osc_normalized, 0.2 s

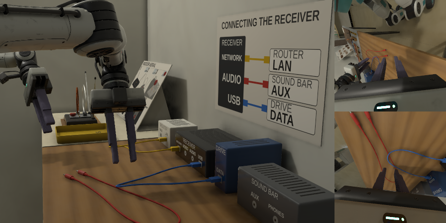R 478 -54 82, -15 -47 -87, 95 -30 0, 30. L 405 258 114, 0 -71 -71, 0 71 -71, 30. Camera 78 -775 338, 58 80 -18, 81 -59 0

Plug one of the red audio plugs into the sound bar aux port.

[-0.041, 0.099, -0.004, 0.031, -0.018, -0.417, 0.53, 0.000, 0.000, 0.000, 0.000, 0.000, 0.000, 0.53]
